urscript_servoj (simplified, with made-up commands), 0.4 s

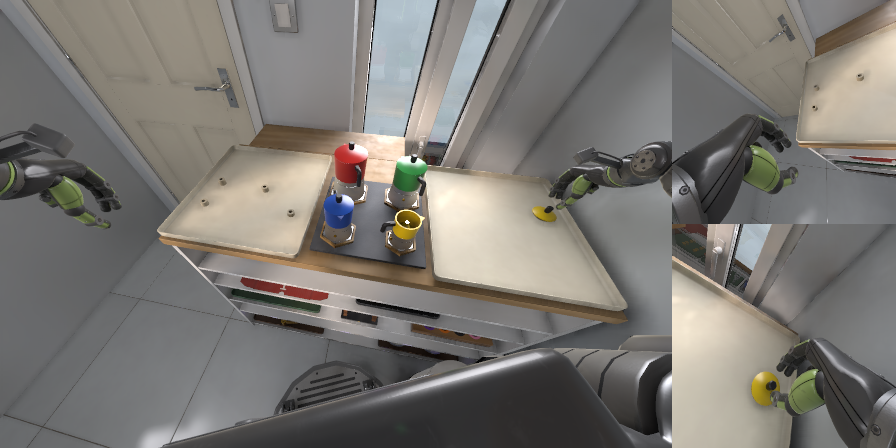R joints 103 93 -108 71 83 -49 14, 405 -707 70, 0 1 -100, 85 -53 -1, 30, tips 15 24 125, 24 69 125, 6 69 125, -10 40 66, -21 39 60. L joints 103 77 -83 121 73 -82 54, 445 333 205, 1 -1 -100, -99 -17 -1, 31, tips 16 -24 124, 23 -69 125, 6 -70 125, -10 -40 66, -21 -39 59. Torso joints 408. Base. Camera 96 -17 502, 62 -13 -77, -20 -98 0
right: servoj([1.7934, 1.6185, -1.8767, 1.2371, 1.4497, -0.8599, 0.2397])
right: rq_move(176)
right: set_thumb([0.015, 0.024, 0.125])
right: set_index([0.024, 0.069, 0.125])
right: set_middle([0.006, 0.069, 0.125])
right: set_ring([-0.010, 0.040, 0.066])
right: set_little([-0.021, 0.039, 0.060])
left: servoj([1.7916, 1.3422, -1.4440, 2.1153, 1.2730, -1.4392, 0.9428])
left: rq_move(174)
left: set_thumb([0.016, -0.024, 0.124])
left: set_index([0.023, -0.069, 0.125])
left: set_middle([0.006, -0.070, 0.125])
left: set_ring([-0.010, -0.040, 0.066])
left: set_little([-0.021, -0.039, 0.059])
set_torso([0.408])
set_base([0.000, 0.000, 0.0000])

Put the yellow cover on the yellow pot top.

right: servoj([1.7786, 1.6163, -1.8873, 1.2303, 1.4570, -0.8349, 0.2389])
right: set_little([-0.021, 0.039, 0.059])
left: set_thumb([0.015, -0.024, 0.124])
left: set_ring([-0.010, -0.040, 0.065])
set_base([0.000, 0.000, 0.0002])
